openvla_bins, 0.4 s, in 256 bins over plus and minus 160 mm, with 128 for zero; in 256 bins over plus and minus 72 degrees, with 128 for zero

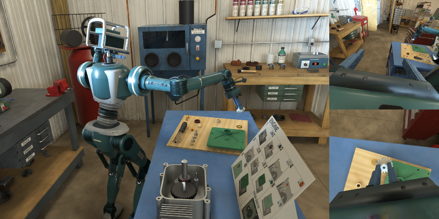R 431 -15 1412, 47 84 26, 16 20 -97, 19. L -294 -413 1857, 97 22 -1, -12 48 -87, 110. Base. Camera 682, -4 -93 -37

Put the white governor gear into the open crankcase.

128 128 127 128 128 128 1 128 128 128 128 128 128 255 126 126 126
